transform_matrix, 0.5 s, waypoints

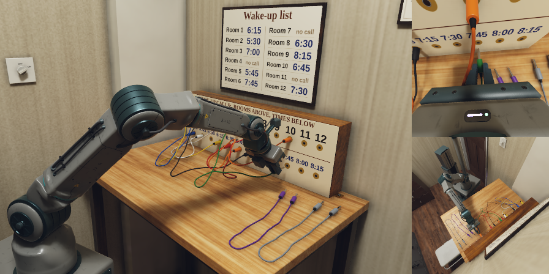R 605 -426 67, 61 -21 -76, -31 -95 1, 12. Camera -378 -719 497, 83 47 -31, 49 -87 2
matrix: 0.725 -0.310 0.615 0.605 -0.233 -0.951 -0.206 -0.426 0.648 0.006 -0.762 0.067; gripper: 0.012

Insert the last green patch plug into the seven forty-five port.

matrix: 0.716 -0.339 0.611 0.629 -0.254 -0.941 -0.225 -0.431 0.651 0.006 -0.759 0.069; gripper: 0.000
